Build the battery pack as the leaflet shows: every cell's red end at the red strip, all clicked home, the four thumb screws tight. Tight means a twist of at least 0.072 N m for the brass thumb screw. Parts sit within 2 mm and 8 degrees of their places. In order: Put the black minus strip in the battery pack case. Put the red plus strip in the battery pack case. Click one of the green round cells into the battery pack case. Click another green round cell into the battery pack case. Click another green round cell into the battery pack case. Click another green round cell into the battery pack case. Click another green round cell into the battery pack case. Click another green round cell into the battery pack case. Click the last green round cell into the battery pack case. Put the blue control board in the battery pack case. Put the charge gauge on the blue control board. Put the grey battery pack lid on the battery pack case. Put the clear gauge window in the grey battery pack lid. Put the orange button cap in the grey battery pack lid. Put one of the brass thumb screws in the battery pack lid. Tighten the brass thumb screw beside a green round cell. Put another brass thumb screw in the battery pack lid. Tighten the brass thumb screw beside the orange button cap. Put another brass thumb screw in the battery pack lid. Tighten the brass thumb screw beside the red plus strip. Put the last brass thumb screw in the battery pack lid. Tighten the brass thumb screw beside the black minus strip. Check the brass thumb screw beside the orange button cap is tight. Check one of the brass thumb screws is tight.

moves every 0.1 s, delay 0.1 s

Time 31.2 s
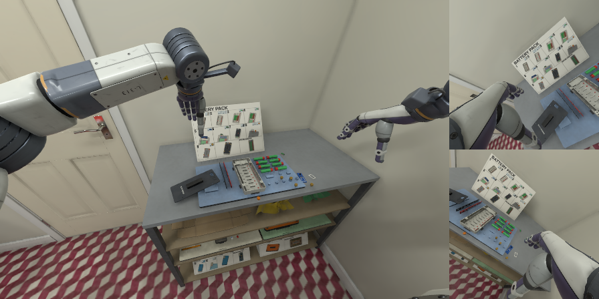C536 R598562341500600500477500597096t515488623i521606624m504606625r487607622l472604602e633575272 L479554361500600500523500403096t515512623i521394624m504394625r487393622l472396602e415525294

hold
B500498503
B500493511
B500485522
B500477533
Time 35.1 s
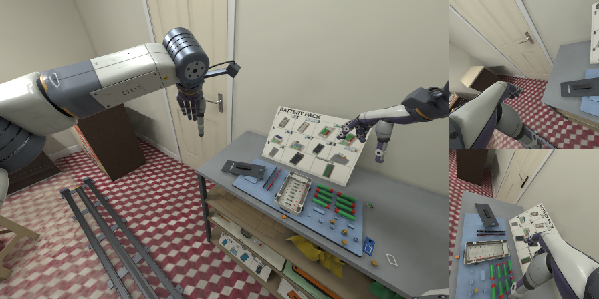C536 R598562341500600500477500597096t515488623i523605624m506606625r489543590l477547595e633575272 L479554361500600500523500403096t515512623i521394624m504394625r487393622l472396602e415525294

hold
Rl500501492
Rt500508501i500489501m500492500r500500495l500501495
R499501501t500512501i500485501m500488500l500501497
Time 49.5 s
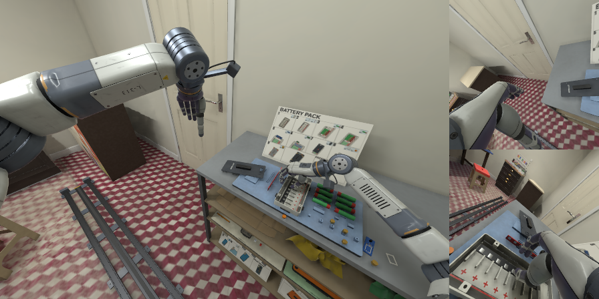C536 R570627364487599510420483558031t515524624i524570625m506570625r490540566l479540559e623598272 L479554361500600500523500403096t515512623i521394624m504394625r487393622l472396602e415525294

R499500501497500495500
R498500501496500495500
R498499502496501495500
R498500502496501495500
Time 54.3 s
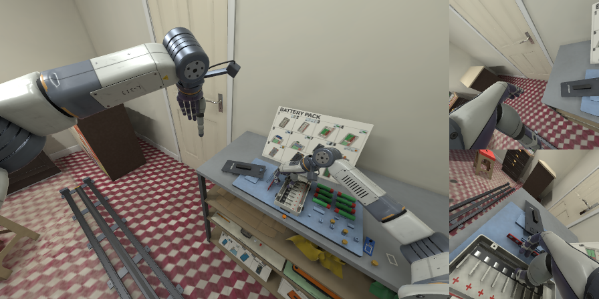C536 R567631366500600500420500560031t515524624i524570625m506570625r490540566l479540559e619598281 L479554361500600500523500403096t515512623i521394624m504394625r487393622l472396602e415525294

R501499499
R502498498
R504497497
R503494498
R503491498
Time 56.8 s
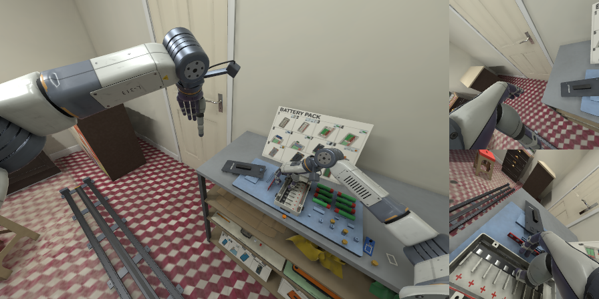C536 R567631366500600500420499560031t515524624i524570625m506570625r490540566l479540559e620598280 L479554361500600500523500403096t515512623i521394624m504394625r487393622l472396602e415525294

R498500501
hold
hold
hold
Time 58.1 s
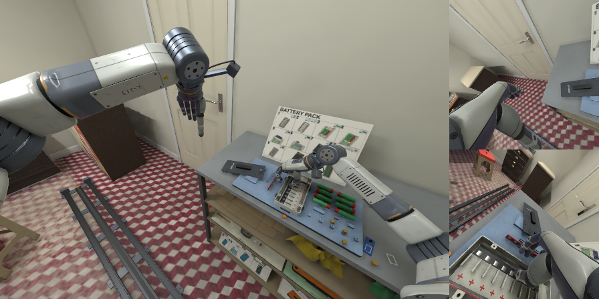C536 R568626365500600501420499560031t515524624i524570625m506570625r490540566l479540559e621595280 L479554361500600500523500403096t515512623i521394624m504394625r487393622l472396602e415525294

hold
hold
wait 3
R500501499
R501503499
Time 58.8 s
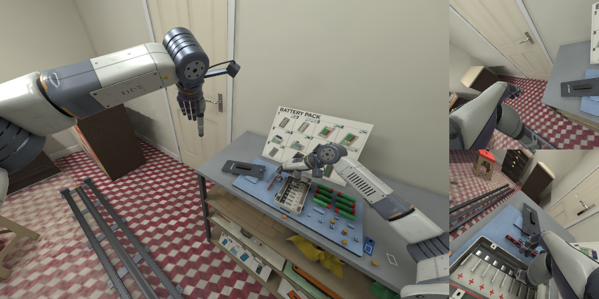C536 R568626365500600500420499560031t515524624i524570625m506570625r490540566l479540559e621595280 L479554361500600500523500403096t515512623i521394624m504394625r487393622l472396602e415525294

R502507498
R502511499
R500511500
R498508502
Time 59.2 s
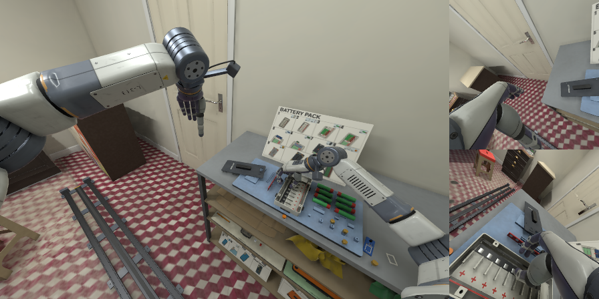C536 R569630365499600500420499560031t515524624i524570625m506570625r490540566l479540559e621596279 L479554361500600500523500403096t515512623i521394624m504394625r487393622l472396602e415525294

R496504503
R496502503
R496501503
R496500503
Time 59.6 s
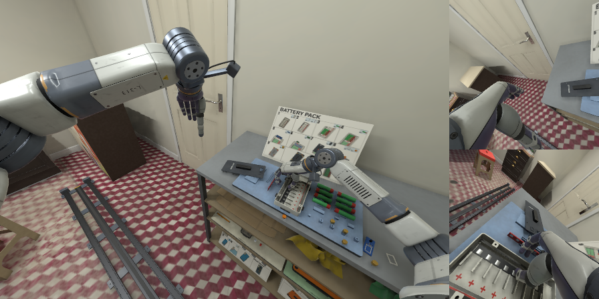C536 R567631366500600500420499560031t515524624i524570625m506570625r490540566l479540559e620597280 L479554361500600500523500403096t515512623i521394624m504394625r487393622l472396602e415525294

R496500503
hold
hold
hold
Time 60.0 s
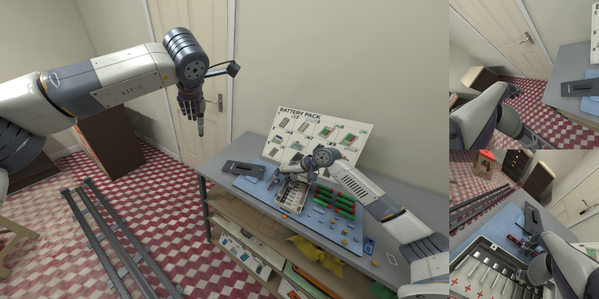C536 R566631367500600500420499560031t515524624i524570625m506570625r490540566l479540559e619598281 L479554361500600500523500403096t515512623i521394624m504394625r487393622l472396602e415525294

hold
R501499499
R503498498
R504497497
R504494497
R503492498
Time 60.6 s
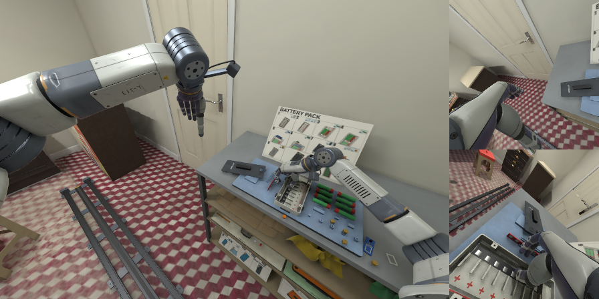C536 R568630366500600500420499560031t515524624i524570625m506570625r490540566l479540559e620597280 L479554361500600500523500403096t515512623i521394624m504394625r487393622l472396602e415525294

R502490499
R501491499
R500494500
hold
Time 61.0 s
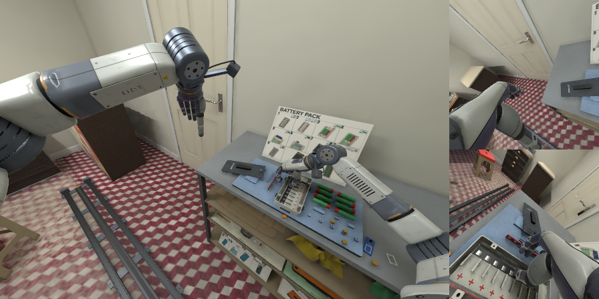C536 R568626365500600501420499560031t515524624i524570625m506570625r490540566l479540559e621595280 L479554361500600500523500403096t515512623i521394624m504394625r487393622l472396602e415525294

R500499500
hold
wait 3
R500499500
R500498500
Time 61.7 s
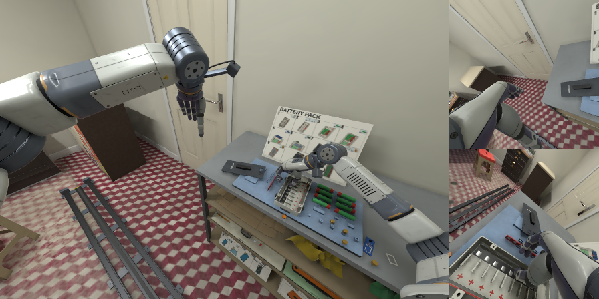C536 R568626365500600500420499560031t515524624i524570625m506570625r490540566l479540559e621595280 L479554361500600500523500403096t515512623i521394624m504394625r487393622l472396602e415525294

R500494500
R500491500
R500487500
R500485500
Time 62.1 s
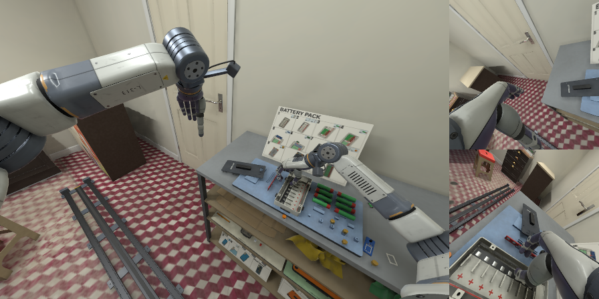C536 R568624365500600500420500560031t515524624i524570625m506570625r490540566l479540559e621594281 L479554361500600500523500403096t515512623i521394624m504394625r487393622l472396602e415525294

R500486500
R500491500
R500495500
R500497501
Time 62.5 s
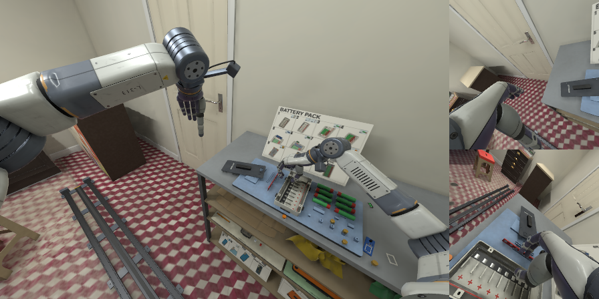C536 R568619365500600500420499560031t515524624i524570625m506570625r490540566l479540559e622593282 L479554361500600500523500403096t515512623i521394624m504394625r487393622l472396602e415525294

hold
hold
hold
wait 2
Rt500499500i499502501m500499500
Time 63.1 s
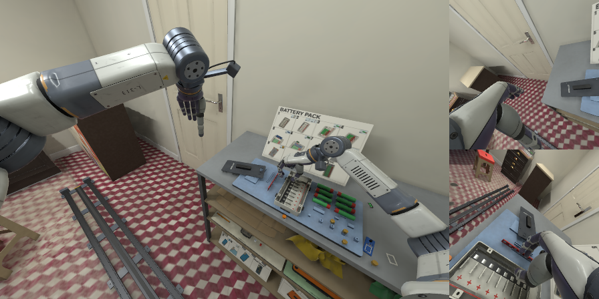C536 R568618365500600500420499560031t515524624i524570625m506570625r490540566l479540559e622593282 L479554361500600500523500403096t515512623i521394624m504394625r487393622l472396602e415525294

Rt500492502i498511503m499492496
Rt500479502i496523502m499477477
Rt500470499i495529498m500477462
Rt500473497i494523496m501486462
Ri495513497m501497476
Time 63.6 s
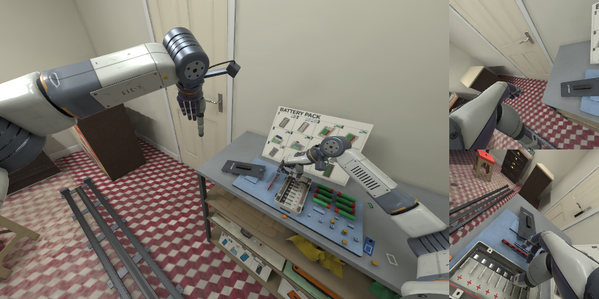C536 R568618365500600500420499560063t515495625i518601625m506545587r490540566l479540559e622593282 L479554361500600500523500403096t515512623i521394624m504394625r487393622l472396602e415525294

Rm500498490
Rm500499494
hold
hold
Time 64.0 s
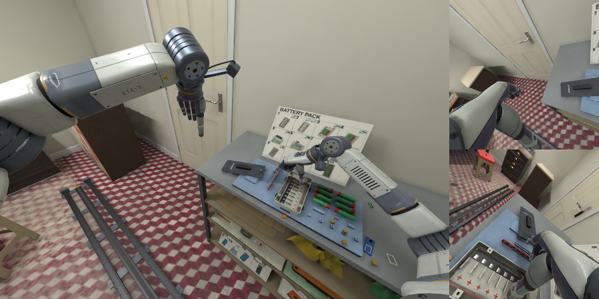C536 R568618365500600500420499560071t515488623i515604624m506544576r490540566l479540559e622593282 L479554361500600500523500403096t515512623i521394624m504394625r487393622l472396602e415525294

Rt501502501i500499501l500499500
R500501499t501516501i500488501
R500503498t500516500
R500506496501501502500t500512498i500487495
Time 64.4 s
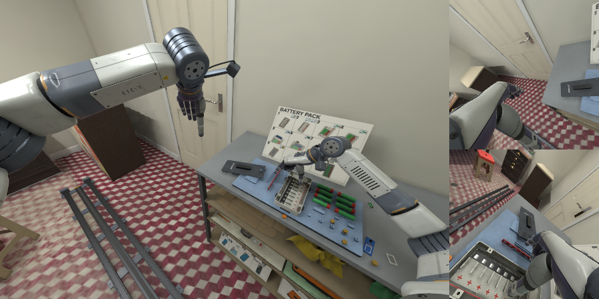C536 R568619365500600500420499560052t515501624i516593626m506544575r490540566l479539560e622593282 L479554361500600500523500403096t515512623i521394624m504394625r487393622l472396602e415525294

R499509494502501504500t500508493i500488487
R499514491504500505500t501511486i501488483
R499518489505500506500t500510485i500494489
R500521489505500506500t500504491i500497494
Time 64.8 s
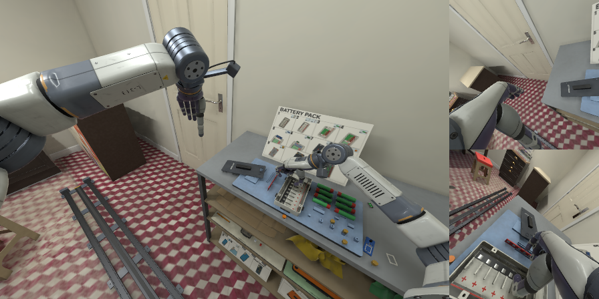C536 R568624362493600505421492560031t516514611i516578609m506544575r490540566l479539559e624595275 L479554361500600500523500403096t515512623i521394624m504394625r487393622l472396602e415525294

R500521491504500505500t499500498i499500500
R499517495t500503500i501497499m500500498r500500499l500500499
R499512498t500502499i500498499m500500499r500501500l500501500
R499507500t501505499i501494498m500500498r500501498l500501499
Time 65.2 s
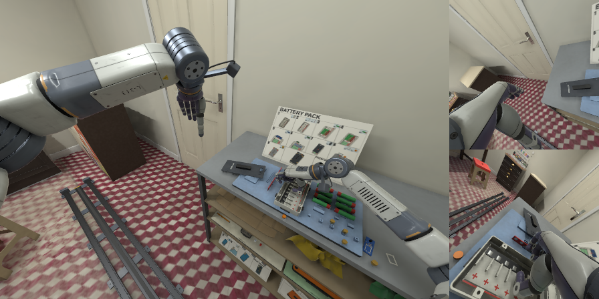C536 R567631360489599509421486560027t516517608i516575607m506544573r490540566l479539559e624598269 L479554361500600500523500403096t515512623i521394624m504394625r487393622l472396602e415525294

R500504500t501500498i500501500m500500501r500500501l500500501
Rt500499499
hold
hold
